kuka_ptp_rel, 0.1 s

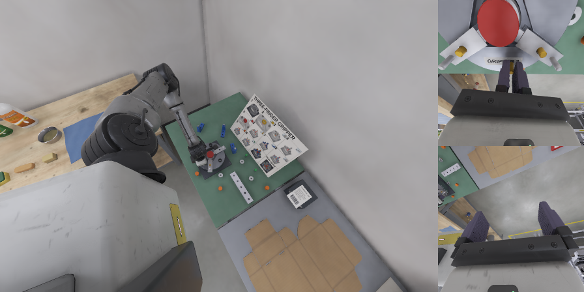R joints 13 122 6 122 127 -89 30, 318 -408 697, 0 0 -100, 0 -100 0, 94. L joints 34 67 -107 118 23 -50 82, 174 342 97, 0 0 -100, 1 -100 0, 9. Torso joints 652. Base. Head 70 66. Camera 180 56 918, 14 38 -91, 94 -34 0

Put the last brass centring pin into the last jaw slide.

R: PTP_REL {A1 -0.04, A2 0.00, A3 0.02, A4 0.05, A5 0.01, A6 0.06, A7 0.05}
L: PTP_REL {A1 0.71, A2 1.33, A3 0.23, A4 1.89, A5 0.75, A6 -0.86, A7 -0.71}
L: GRIP(0.4)
